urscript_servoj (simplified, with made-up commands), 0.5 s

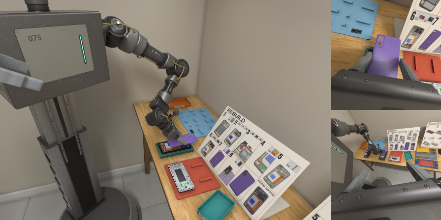R joints 81 60 -34 140 -65 30 -68, 368 -167 590, 10 81 -57, 99 -14 -3, 110. L joints 42 52 -111 113 27 -93 -57, 379 411 79, 43 55 -71, 81 -59 4, 77. Torso joints 915. Base. Camera 805 -266 719, -54 67 -51, 77 64 2
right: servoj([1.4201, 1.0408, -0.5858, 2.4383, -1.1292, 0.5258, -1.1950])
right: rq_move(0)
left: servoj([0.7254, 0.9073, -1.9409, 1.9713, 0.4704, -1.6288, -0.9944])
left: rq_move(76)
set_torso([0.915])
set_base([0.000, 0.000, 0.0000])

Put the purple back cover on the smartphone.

right: servoj([1.4182, 1.0422, -0.5855, 2.4382, -1.1283, 0.5260, -1.1966])
left: servoj([0.7281, 0.8849, -1.9657, 1.9758, 0.4899, -1.6631, -0.9789])
left: rq_move(87)
set_base([0.000, 0.000, 0.0005])
